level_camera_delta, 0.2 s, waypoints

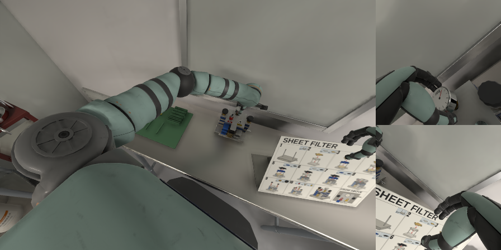R 468 336 160, 1 100 0, 53 0 85, 43, tips 12 12 104, 18 67 105, 3 67 106. L 282 505 477, 1 100 -1, -25 -1 -97, 52, tips 12 -8 104, 18 -72 106, 4 -72 105. Base. Head 33 54. Camera 672, 0 81 59, 100 0 0

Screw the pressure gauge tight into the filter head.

R501500499500500500501t500500500m500501500 L501500500501458501490t500494500i500504500m500505500 B500500500 E500500
